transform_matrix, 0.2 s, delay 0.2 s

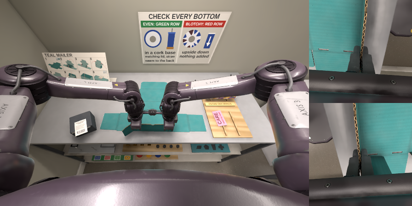R 408 -70 79, 0 0 -100, 100 -2 0, 3. L 411 89 78, 0 0 -100, -100 2 0, 3. Base. Head 0 54. Camera 129 0 705, 58 0 -82, 0 -100 0
right matrix: 0.022 1.000 0.002 0.408 1.000 -0.022 0.001 -0.070 0.001 0.002 -1.000 0.079; gripper: 0.003
left matrix: -0.020 -1.000 -0.002 0.411 -1.000 0.020 0.002 0.089 -0.002 0.003 -1.000 0.078; gripper: 0.003
base: 0.000 0.000 0.000
head: -0.001 0.951

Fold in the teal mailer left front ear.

right matrix: 0.023 1.000 0.000 0.408 1.000 -0.023 0.001 -0.071 0.001 0.000 -1.000 0.079; gripper: 0.000
left matrix: -0.020 -1.000 -0.004 0.411 -1.000 0.020 0.000 0.089 0.000 0.004 -1.000 0.078; gripper: 0.028
